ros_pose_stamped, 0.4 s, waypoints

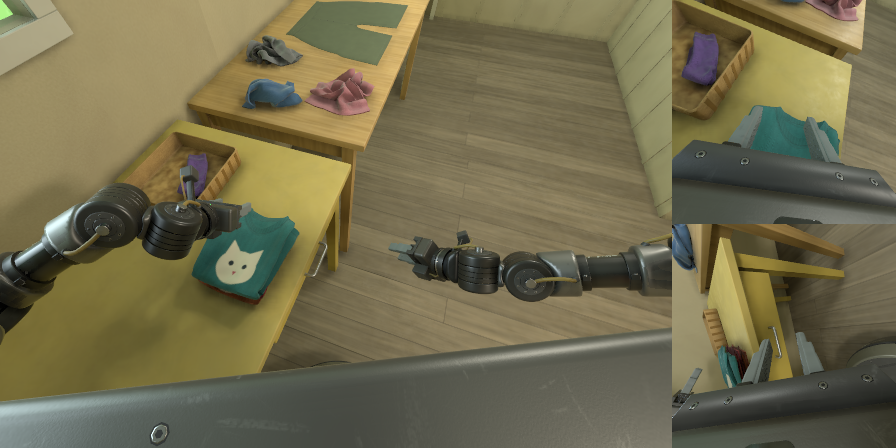R 434 -199 832, 57 51 -64, -30 -60 -74, 35. L 535 192 948, 72 -19 -67, -26 -96 0, 59. Base. Head -6 57. Camera 119 -7 1485, 54 -5 -84, -10 -100 0
right_pose: {position: {x: 0.4344, y: -0.1988, z: 0.8321}, orientation: {x: -0.867, y: 0.263, z: -0.221, w: 0.361}}
right_gripper: {position: 0.0345}
left_pose: {position: {x: 0.5351, y: 0.1917, z: 0.9482}, orientation: {x: 0.906, y: -0.122, z: 0.403, w: 0.053}}
left_gripper: {position: 0.0589}
base: {forward: 0.0000, left: 0.0000, turn_left: 0.000}
head: {pan: -0.100, tilt: 1.001}

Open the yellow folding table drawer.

right_pose: {position: {x: 0.4353, y: -0.1706, z: 0.8105}, orientation: {x: -0.819, y: 0.351, z: -0.190, w: 0.412}}
head: {pan: -0.098, tilt: 1.000}
